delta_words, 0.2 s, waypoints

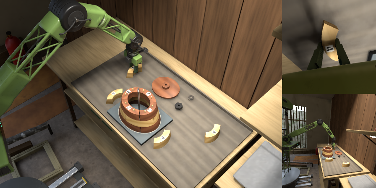R -71 1342 1307, 0 100 1, 64 1 -77, 34. Base. Camera 1372, -2 77 64, 100 2 0

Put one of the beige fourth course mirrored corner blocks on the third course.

R up 7 near 1 close 15 B500500500
